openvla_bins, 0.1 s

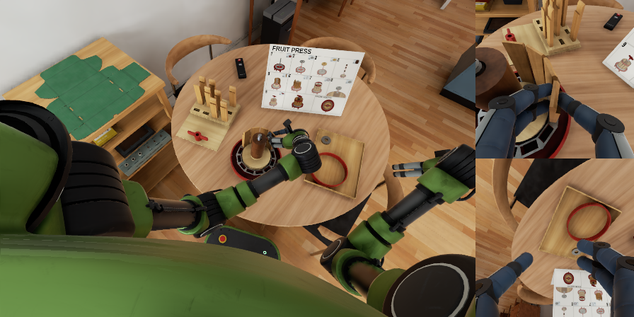R 553 36 666, -3 11 99, -100 8 -4, 55, tips 0 -36 145, 12 36 147, -12 35 147. L 143 -93 825, -52 -22 82, 74 -59 31, 3, tips 0 10 144, 12 -9 146, -12 -10 146. Base. Camera 1619, 0 -43 -90

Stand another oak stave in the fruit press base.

128 128 128 128 128 128 111 128 128 128 128 128 128 128 128 128 128 129 128 128 128 128 0 128 132 130 128 123 130 128 124 129 128 128 128
